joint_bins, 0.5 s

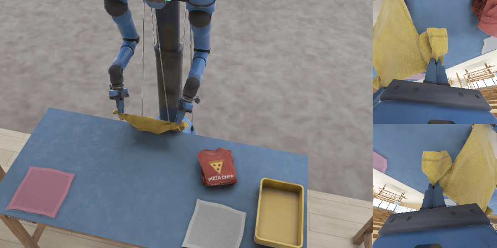R joints -3 -33 133 12 -65 -57, 359 -159 186, 56 22 -80, -74 58 -35, 3. L joints 1 -32 133 15 -67 -55, 362 167 185, 55 -23 -80, 70 65 30, 4. Torso joints 786. Base. Camera 1609 455 1691, -63 -12 -77, -21 98 1

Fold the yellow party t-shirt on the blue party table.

127 128 128 128 128 129 6 129 128 128 128 128 127 4 128 146 128 128
